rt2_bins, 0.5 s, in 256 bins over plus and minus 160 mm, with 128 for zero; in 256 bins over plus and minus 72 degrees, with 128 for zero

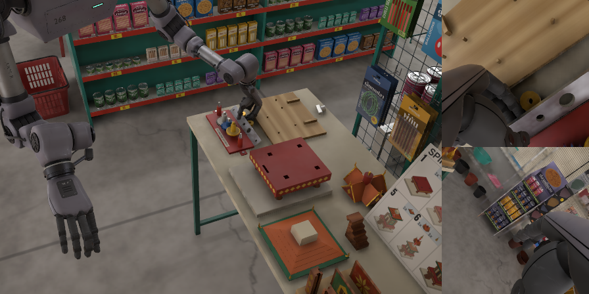R 516 -362 267, 18 -28 -94, 96 -16 23, 96, tips 15 -12 123, 26 105 124, 5 106 125, -16 106 122, -40 102 103. L 321 453 23, -22 -45 -86, -37 -78 50, 18, tips 15 -31 124, 22 -63 125, 5 -63 125, -11 -40 66, -27 -38 59. Base. Camera 1129 -597 1065, -49 56 -67, 75 67 1

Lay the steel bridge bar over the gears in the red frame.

0 128 128 128 128 128 128 0 128 128 128 128 128 128 128 128 128 128 128 128 128 128 128 128 128 128 128 128 128 248 128 121 128 127 134 128 128 135 128 128 128 128 128 128 128 128 128 128
